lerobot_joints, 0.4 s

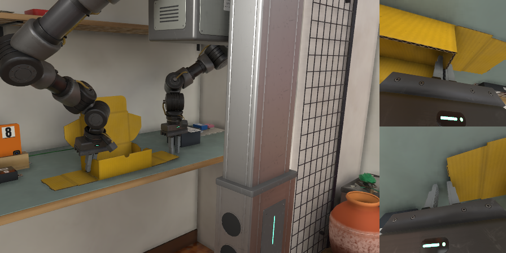R joints 55 22 -103 82 -58 -28 146, 421 -177 18, 0 0 -100, 2 100 0, 22. L joints 45 34 -97 96 -37 -53 127, 432 203 28, 35 -1 -94, 2 100 0, 3. Torso joints 945. Base. Camera -597 725 415, 70 -68 -21, -69 -72 2
{"right_j1.pos": 55.4, "right_j2.pos": 22.1, "right_j3.pos": -103.3, "right_j4.pos": 81.6, "right_j5.pos": -58.2, "right_j6.pos": -27.7, "right_j7.pos": 146.4, "right_grip.pos": 20, "left_j1.pos": 45.3, "left_j2.pos": 33.6, "left_j3.pos": -96.7, "left_j4.pos": 95.7, "left_j5.pos": -37.3, "left_j6.pos": -53.3, "left_j7.pos": 126.7, "left_grip.pos": 2, "t1.pos": 944.7, "forward.pos": 0.0, "left.pos": 0.0, "turn_left.pos": 0.0}

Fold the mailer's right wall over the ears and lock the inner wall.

{"right_j1.pos": 57.0, "right_j2.pos": 25.7, "right_j3.pos": -99.8, "right_j4.pos": 89.5, "right_j5.pos": -58.2, "right_j6.pos": -26.2, "right_j7.pos": 147.9, "right_grip.pos": 20, "left_j1.pos": 45.2, "left_j2.pos": 33.4, "left_j3.pos": -96.9, "left_j4.pos": 94.9, "left_j5.pos": -36.7, "left_j6.pos": -52.9, "left_j7.pos": 126.2, "left_grip.pos": 3, "t1.pos": 944.2, "forward.pos": 0.0, "left.pos": 0.0, "turn_left.pos": 0.0}
